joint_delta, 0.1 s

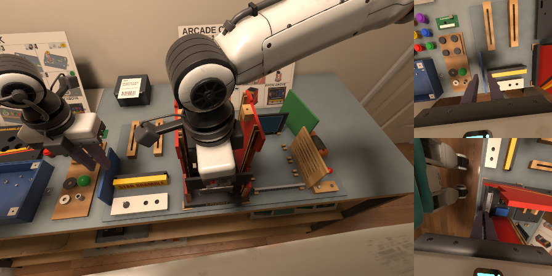R joints 110 17 -105 121 104 -82 11, 308 -63 173, 0 -15 -99, 100 -4 0, 5. L joints 113 50 -126 116 -84 68 58, 407 235 115, 0 0 -100, -3 -100 0, 26. Torso joints 387. Base. Head -8 54. Camera 142 -10 546, 58 -8 -81, -14 -99 0

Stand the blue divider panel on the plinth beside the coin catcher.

R496499497500495503501495 B500500500
